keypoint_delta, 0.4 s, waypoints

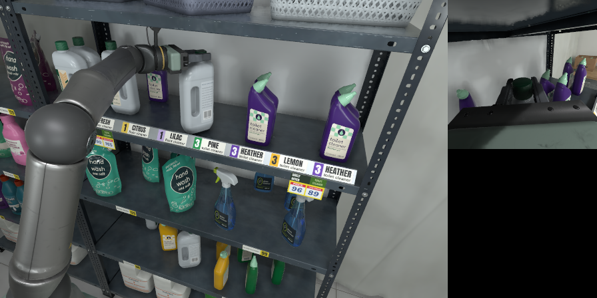R -54 215 856, 88 2 47, 47 0 -89, 34. Base. Camera 1240, 2 54 84, 100 -3 0

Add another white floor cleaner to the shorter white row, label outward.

R486501490418495561439496604 B500500500
